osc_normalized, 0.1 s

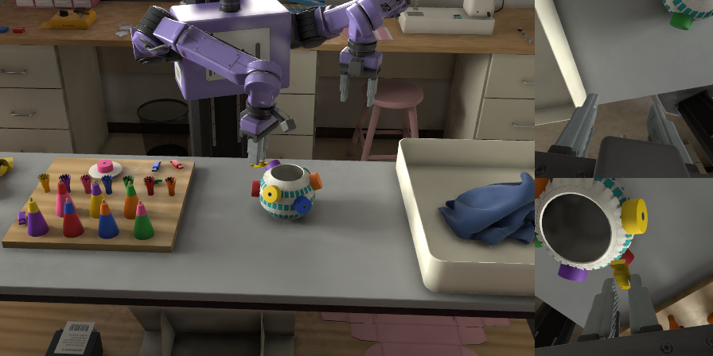R 583 -73 163, -10 -4 -99, 64 -76 -3, 16. L 527 208 256, 0 0 -100, -66 -75 0, 58. Base. Camera 1866 -440 940, -81 25 -53, 29 96 0

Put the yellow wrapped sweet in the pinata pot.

[0.018, 0.093, -0.012, 0.017, -0.033, -0.012, 0.74, 0.000, 0.000, 0.000, 0.000, 0.000, 0.000, -0.23, 0.000, 0.000, 0.000]
